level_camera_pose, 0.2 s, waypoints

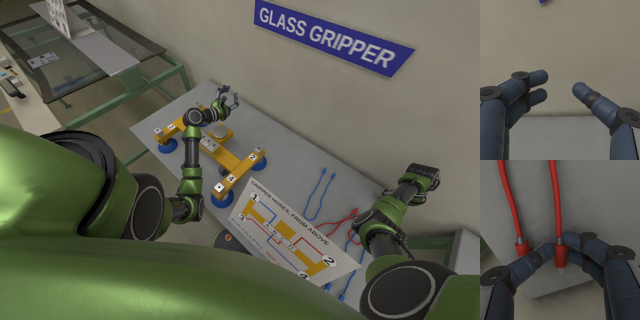R 725 794 214, -5 100 7, -57 -9 82, 7, tips 0 -13 143, 12 10 146, -12 13 146. L -43 495 639, 38 -4 92, 84 44 -33, 27, tips 0 22 145, 12 -21 146, -12 -21 146. Base. Camera 1620, 0 87 49, 100 0 0
R681698303495600507443491582007t500500500i500500500m500500500 L489624410538496592584544467027t500500500i500500500m500500500 B500500500

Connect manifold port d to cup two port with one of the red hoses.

R680689303479593529450464579000t500527484i500477488m500476488
